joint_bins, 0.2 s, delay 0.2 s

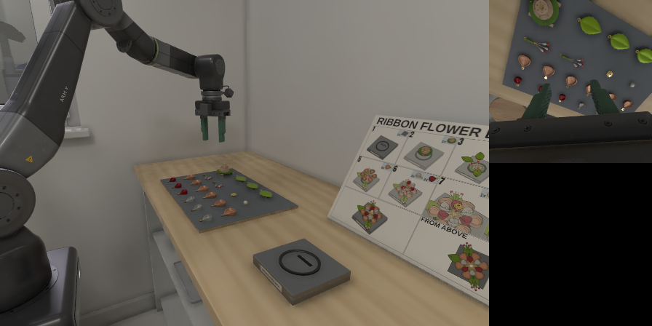R joints -34 42 58 0 80 3, 594 276 177, -1 0 -100, 50 -87 0, 58. Torso joints 384. Base. Camera 247 -601 346, 45 85 -27, 88 -47 -1

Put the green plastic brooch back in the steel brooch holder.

124 154 94 128 135 122 133 128 128 128 128
